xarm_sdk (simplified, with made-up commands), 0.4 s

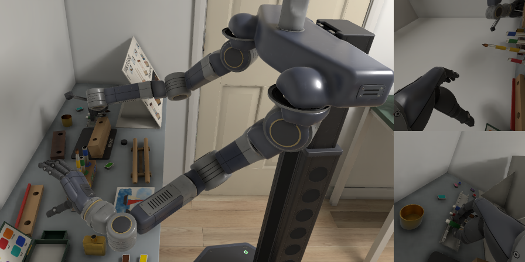R 596 -511 30, 19 -24 -95, -12 -97 23, 18, tips 15 30 124, 24 63 125, 6 63 126, -10 40 66, -21 40 59. L 632 102 179, 88 -32 -35, -3 69 -72, 96, tips 15 12 123, 21 -106 124, 4 -106 125, -13 -107 122, -28 -104 102. Base. Camera 410 777 788, -17 -82 -54, -98 16 7
right.set_servo_cartesian([595.7, -511.2, 30.2, 166.7, -12.5, -4.0])
right.set_gripper_position(155)
right.move_thumb(15.0, 30.5, 124.4)
right.move_index(24.0, 62.9, 125.0)
right.move_middle(6.3, 63.1, 125.7)
right.move_ring(-9.8, 39.7, 66.0)
right.move_little(-21.1, 39.6, 59.3)
left.set_servo_cartesian([632.0, 102.2, 179.0, -115.7, 37.1, -125.9])
left.set_gripper_position(850)
left.move_thumb(15.0, 12.0, 123.1)
left.move_index(21.1, -105.7, 124.2)
left.move_middle(4.0, -106.2, 125.3)
left.move_ring(-12.5, -106.9, 121.5)
left.move_little(-28.1, -104.4, 102.2)
base.move(0.0, 0.0, 0.0)

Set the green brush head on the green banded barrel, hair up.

right.set_servo_cartesian([596.1, -512.4, 26.2, 166.7, -12.5, -3.9])
right.set_gripper_position(117)
right.move_thumb(15.0, 34.5, 124.4)
right.move_index(24.0, 59.9, 125.9)
right.move_middle(6.3, 58.1, 125.7)
right.move_ring(-9.9, 39.6, 66.0)
right.move_little(-20.9, 39.6, 59.5)
left.set_servo_cartesian([631.9, 102.2, 179.1, -115.6, 37.2, -125.9])
left.move_index(21.1, -105.6, 124.2)
